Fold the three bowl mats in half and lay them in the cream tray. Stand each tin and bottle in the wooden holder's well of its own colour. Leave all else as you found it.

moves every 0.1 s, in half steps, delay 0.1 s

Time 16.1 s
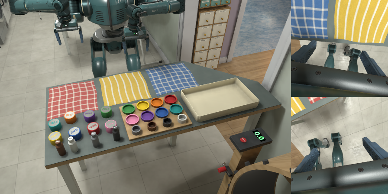C542 R393661544501600501401501486110e323617572 L484666527500600499401500485110e541622574

hold
B502498501
B507494504
B513487507
B520481510
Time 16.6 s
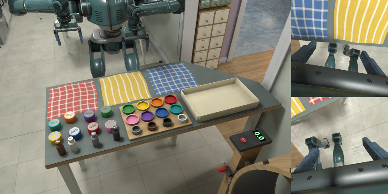C542 R392661541501600500401501485110e322617567 L483666525500600499401500484110e540622572

B525476513
B530472516
B533469518
B535468518
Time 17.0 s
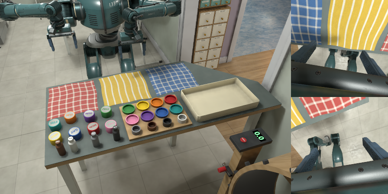C542 R386661524501600501402501480110e315617547 L478666513500600499402500479110e533622562

B536467519
B535467519
B533469517
B530472515
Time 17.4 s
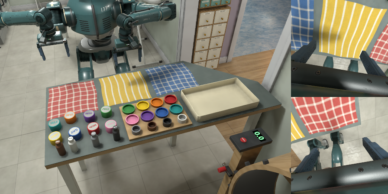C542 R380661504501600501403501474110e308617523 L473666497500600499403500474110e525622550

B526476514
B520480512
B515486508
B508492504
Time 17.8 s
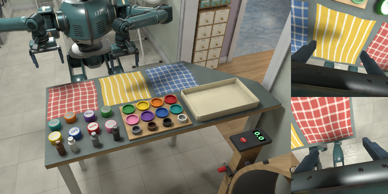C542 R378661491501600501404501471110e305618507 L470666488500600500404500470110e520622543

hold
hold
hold
hold
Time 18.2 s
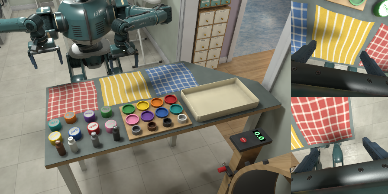C542 R378661490501600501404501471110e305617506 L470666487500600499405500470110e520622542

hold
hold
R500504497500504500500 L494502500500504500500
R498508496500510500497 L490506499500510500497
R500512494500516500500 L483510498500516500500
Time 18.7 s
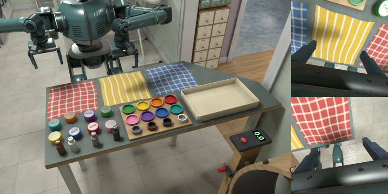C542 R378661490501600501404501473109e305618506 L470666487500600499404500473110e520622542

R500514492500520500497 L477512498500520500494
R500518489500524500500 L472516498500524500500
R498520487500528500500 L467518497500528500500
R498522487500530500500 L467518497500530500500
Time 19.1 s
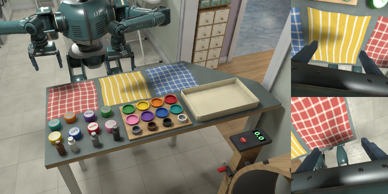C542 R378665488501600501401501489104e305619506 L464669487500600500401500489104e517624538

R498520487500528500495 L467518497500530500495
R500520489500528500500 L467518497500528500500
R501522487500530500497 L467518497500528500497
R500522486500530500500 L467518497500528500500
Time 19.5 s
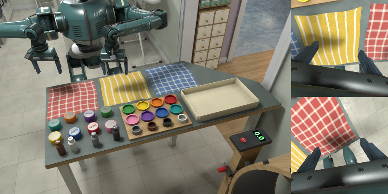C542 R377670485501600501401501512096e305621505 L457673486500600500401500512096e512627534

R498520487499528501497e500498500 L467518497500530500497
R500520489497528500500 L469518498500530500500
R500520489499528499497 L469518498500528500497e478502485
R498520487500528500500 L467518497500528500500
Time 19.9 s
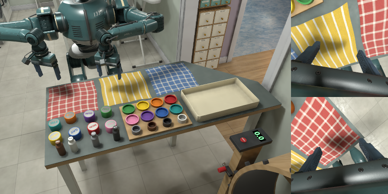C542 R377674482500600500405500531093e305621505 L451677485500600500405500531093e509628531

R498520487500530500497 L467518497500530500500
R500522489500530500500 L467518497500530500500
R501522487500528500500 L467518497499528501495
R500520486500528500500 L467518497501528501500
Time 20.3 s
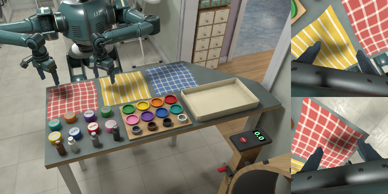C542 R377679479500600500416500554087e306623504 L442681484500600500416500554086e503630527

R498520487500528500495 L467518497500528500497
R498520487500528500500 L467518497500530500500
R500522489500528500497 L469518498500530500497
R500522489500530500500e503498497 L469518498500528500500
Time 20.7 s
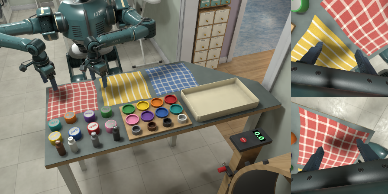C542 R377684476500600501430500572079e307624503 L435685483500600500431500572079e497633524

R498520487497530500497 L467518497500528500497
R500520486497528500500 L467518497500530500500
R500520489500528500497 L467518497499528501500
R500520489500530500500 L467518497499528501500
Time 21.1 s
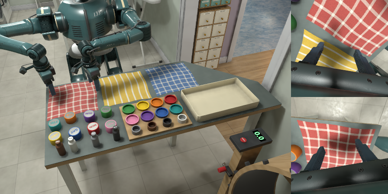C542 R377688474500600500448500585073e308625502 L428689483500600500448500586076e491635521

R498520487500528500500 L469516495500528500495
R500520489500524500500 L470516496500526500500e474504492
R500516492500522500497 L474514498500522500500e480502495
R500512494500516500500 L482510499500516500500e484504496
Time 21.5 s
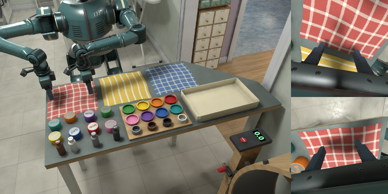C542 R377693471500600500467500594070e309626500 L421693482500600500467500594071e485637519

R500508494500512500500 L487508499500512500500e489500497
Le496502499
hold
L499500501
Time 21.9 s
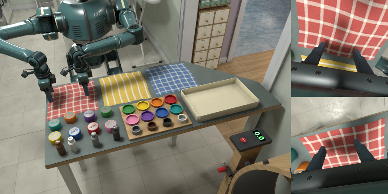C542 R377694470500600500474500597070e309626500 L419694482500600500474500597071e483637519

hold
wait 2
R500504500 L500504500
R500510500 L500508500
R500516503 L501514501
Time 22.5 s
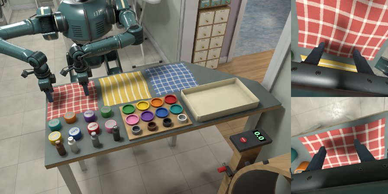C542 R377695470500600500474500597070e309626500 L419695482500600500474500596071e483638519

R502518504 L501518501
R502522504 L501522501
R500524503499500499500 L500524500
R500524503 L500522500
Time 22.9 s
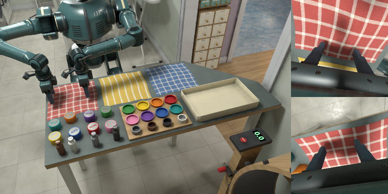C542 R377699471500600500474500597070e309628500 L419699482500600500474500596071e484641519

R502520504 L500518503
R500514503 L501514501
R501510501 L500510500
L500506500
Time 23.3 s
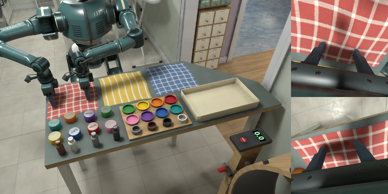C542 R377703472500600500474500597070e309630499 L419703482500600500474500596071e484642519

R500502500
hold
hold
L500500500
R500504500 L500504500
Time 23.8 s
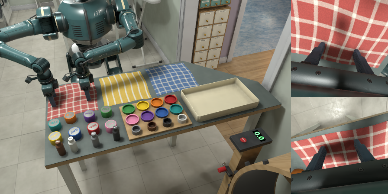C542 R377704472500600500474500597070e309630499 L419704482500600500474500596071e484643519

R500506500 L500506500
R500506500 L500506500
R500506500 L500506500
R500506500 L500508500500502500497
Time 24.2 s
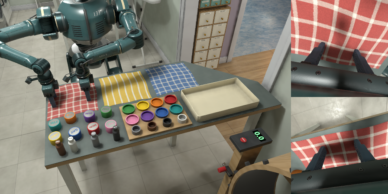C542 R377705472500600500474500597070e309630499 L419704482500600500474500596070e484643519

R500506500
R500508500
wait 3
R500506500 L500506500
hold
hold
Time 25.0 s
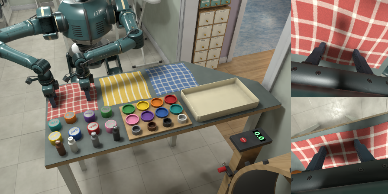C542 R377705472500600500474500597070e310630499 L419704482500600500474500597068e484643519

R500506500499500501494 L500506500500500500495
hold
R500506500499500499500
R500506497
R500506497499500499493 L501508499500500500493
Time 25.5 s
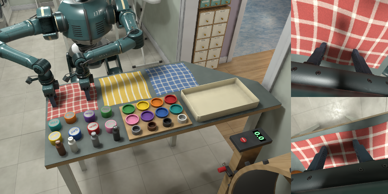C542 R377705472500600500474500596064e310630499 L419704482500600500474500597064e484643519

hold
hold
hold
R500504497500500500493 L501508499500500500493
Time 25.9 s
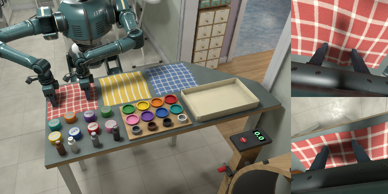C542 R377705472500600500474500596058e310630499 L419704482500600500474500597058e484643519

hold
R500506497 L501506499
hold
R500506497497500500494 L500508500501500499494
hold
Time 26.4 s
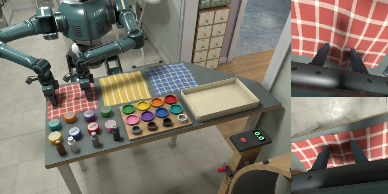C542 R377705472500600500474500596048e310630499 L419704482500600500475500597048e484643519

hold
hold
R498506496500500500493 L500508500500500500492
hold
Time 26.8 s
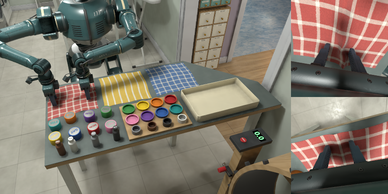C542 R377705472500600500474500596040e310630499 L419704482500600500475500597040e483643519

R500506497 L501506499
hold
R500506497499500499494 L501508499500498500494
hold
hold
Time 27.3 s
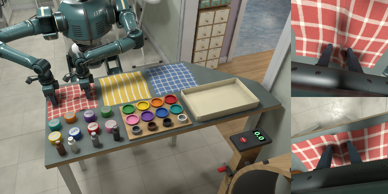C542 R377705472500600500474500596035e309630499 L419704482500600499474501597035e484643519

hold
R500506497500502500493 L501506499500500500493
hold
L501508499
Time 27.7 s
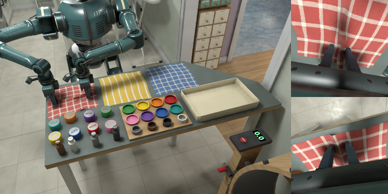C542 R377705472500600500474500597029e310630499 L419704482500600499474501597029e484643519

hold
R500508497497500500493 L501508499501500499493
hold
R498506496500500500500
hold
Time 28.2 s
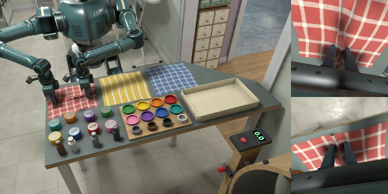C542 R377705472500600500474500597023e310630499 L419704482500600500474500597023e483643519

R500506497500500500493 L500508500500500500493
hold
hold
hold
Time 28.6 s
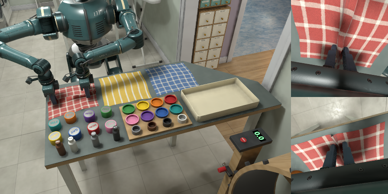C542 R377705472500600500474500597016e310630499 L419704482500600499474501597017e484643519

R500508497499500499492 L500506500501500501491
R500506497499500499492 L500506500501500501491
L501508499
L500508500501500499495
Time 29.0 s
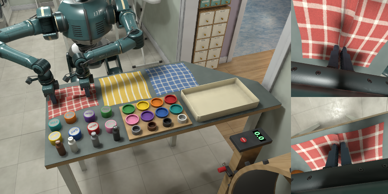C542 R377705472500600500474500597008e309631499 L419704482499600500474500597007e484643519

R499508499
hold
R499506499 L501508501
hold
hold
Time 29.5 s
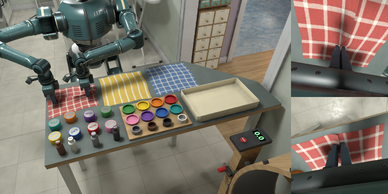C542 R377705472501600500474501597008e309631499 L419704482500600500474500597002e483643519

hold
hold
R499508499
hold
R499506499
hold
hold
hold
R499508499
hold
R499506499
hold
hold
hold
L501506501
R499508499
L501508501
R499506499
hold
hold
hold
R499508499
hold
R499506499
hold
hold
hold
R499508499
hold
R499506499
hold
L501510501
L501508501
R499508499
hold
hold
R499506499
hold
hold
hold
hold
R499508499
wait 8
R500500500500500500504
R499498499500500500522
R499496499
R500492497499500501538
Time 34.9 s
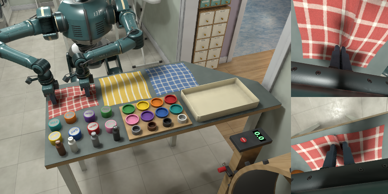C542 R377705472501600500474501597026e309631499 L419704482500600500474500597002e484643519

R503492494
R505496489
hold
R501500496
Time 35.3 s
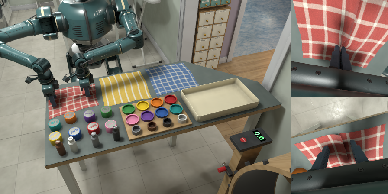C542 R378703470500600499474501597055e310630498 L419704482500600500474500597002e484643519

hold
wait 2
R500502500
R500506500
R500508500
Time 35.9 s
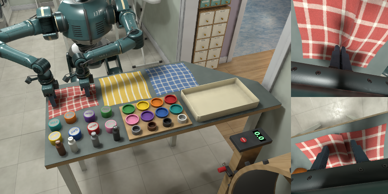C542 R378704470500600499474501597055e310630498 L419704482500600500474500597002e484643519

R499508499
R499508499
R500508500
R500508500
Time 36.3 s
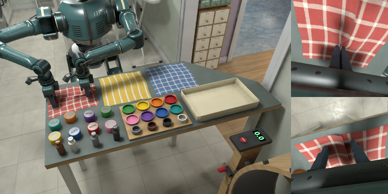C542 R377705470500600499474501597055e310631498 L419704482500600500474500597002e484643519

R500510500
hold
hold
R500508500
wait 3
R500508500500500500500
R500506500503500500500
R500508500503500500500
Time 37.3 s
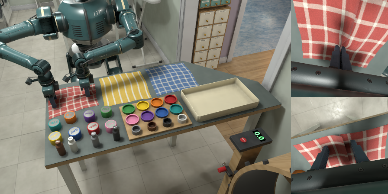C542 R377705470500600500474500597055e311631498 L419704482500600500474500597002e484643519

hold
hold
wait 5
R500506500503500500492
hold
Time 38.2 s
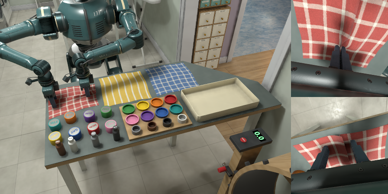C542 R377705470500600501474499597055e311631498 L419704482500600500474500597002e484643519

hold
R499508504
R499508504501500501491
hold
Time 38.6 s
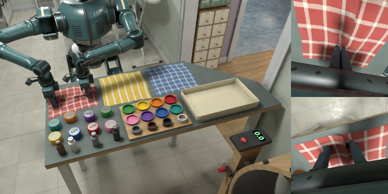C542 R378705470500600500474499597044e311631498 L419704482500600500474500597002e484643519

hold
hold
R499508501503500500491
hold
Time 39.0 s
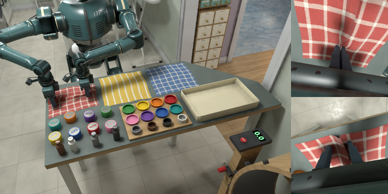C542 R378705470500600501474499596031e311631498 L419704482500600500474500597002e484643519

hold
hold
R499506504501500501491
hold
R499508501
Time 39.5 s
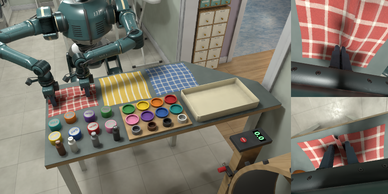C542 R378705470499600500474499596023e311631498 L419704482500600500474500597002e484643519

hold
R499508501503500500491
hold
hold
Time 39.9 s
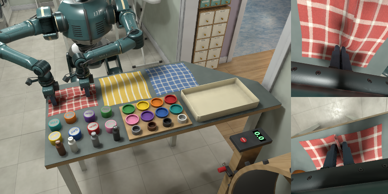C542 R378705470500600501474499596015e311631498 L419704482500600500474500597002e484643519

hold
R497506503501500501492
R497508503501500501492
hold
hold
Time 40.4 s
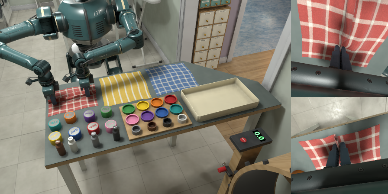C542 R378705470499600501473499596006e311631498 L419704482500600500474500597002e484643519

R499506499
hold
R499508499500502500500
hold
hold
R499506499
hold
hold
hold
R499508499
hold
hold
R499506499
hold
hold
hold
R499508499
hold
hold
R499506499
hold
hold
hold
R499508499
hold
hold
R499506499
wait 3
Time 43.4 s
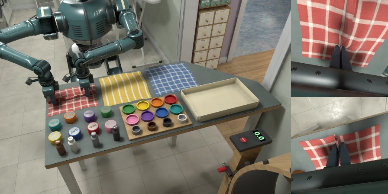C542 R377705470499600501474499597005e311631498 L419704482500600500474500597002e484643519

R499508499
hold
hold
R499506499
hold
hold
hold
R499508499
hold
hold
R499506499
hold
hold
hold
R499508499
hold
hold
R499506499
hold
hold
R499504499 L501506501
R499502499 L501504501
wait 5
R500500500 L501502501
R500498500 L501500501
R501498499500500500495
R501496499 L501498501
R500494500 L500496500
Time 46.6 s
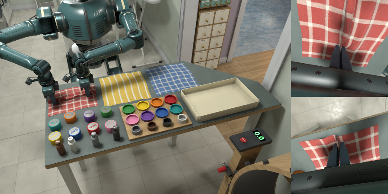C542 R378705470499600501474499597003e311631498 L419704482500600500474500597002e484643519

L500494500
R500496500
R500496500 L500496500
hold
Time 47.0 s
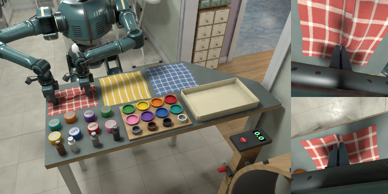C542 R378704470499600501474499597002e311631498 L419703482500600500474500597002e484643519

hold
hold
R500492500 L500494500
R500484500 L500484500
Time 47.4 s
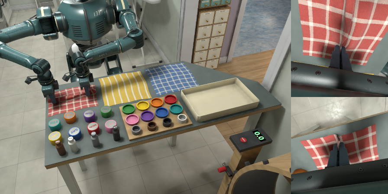C542 R377703470499600501474499597002e311630498 L419702482500600500474500597002e484642519

R500476500 L500474500
R500468500499498499500 L500468500500498500500
R500460500 L500462500
R499456501 L501458499
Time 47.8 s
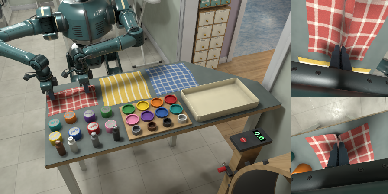C542 R377696470500600500473500596002e309628499 L419695482500600500474500596002e484639519

R500456500 L501456499
R500458500 L501456499500498500500
R500456500 L500458500
R500456500500498500500 L500458500
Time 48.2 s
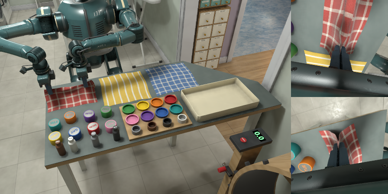C542 R377686470500600500473500596002e309625500 L419685482500600500473500596002e484634519

R501458499e502480504 L501456499500498500500e500470503
R504458498 L504456501
R511454500 L511454503
R518452501500498500500 L517454502500498500500
